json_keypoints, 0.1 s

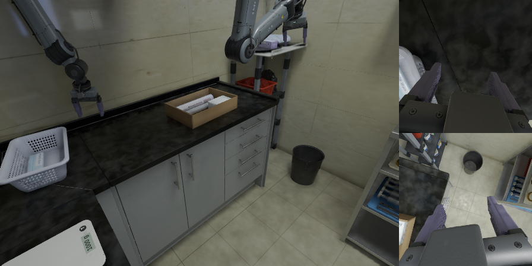R 304 -506 1175, 33 -28 -90, -38 -91 15, 76. L 35 478 951, 12 11 -99, 17 -98 -8, 84. Base. Camera -832 -62 1338, 86 4 -51, 2 -100 -6
{"right": {"points": [264.6, -472.3, 1283.2, 321.7, -462.8, 1167.7, 285.8, -550.2, 1182.3]}, "left": {"points": [19.9, 465.5, 1069.5, 43.8, 427.0, 946.8, 25.9, 529.6, 955.6]}, "base": [0.0, 0.0, 0.000]}

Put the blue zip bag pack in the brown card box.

{"right": {"points": [264.0, -472.3, 1283.2, 321.2, -462.8, 1167.7, 285.3, -550.2, 1182.4]}, "left": {"points": [-18.6, 503.0, 1071.9, 7.5, 463.6, 949.9, -19.2, 564.4, 956.4]}}
